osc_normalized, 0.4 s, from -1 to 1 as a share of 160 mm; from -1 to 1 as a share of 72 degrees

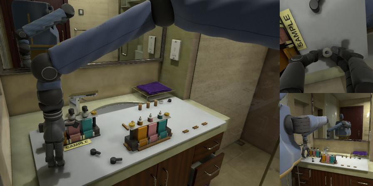R 789 72 844, 0 0 -100, -87 49 0, 23, tips 0 -23 177, 15 23 178, -15 23 179. Base. Camera 192 242 1348, 67 -65 -37, -68 -73 6

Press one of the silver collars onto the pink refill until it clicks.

[-0.002, -0.001, -0.021, 0.000, 0.000, 0.000, 0.90, 0.000, 0.042, -0.018, 0.000, -0.030, -0.012, 0.000, -0.011, -0.012, 0.000, 0.000, 0.000]
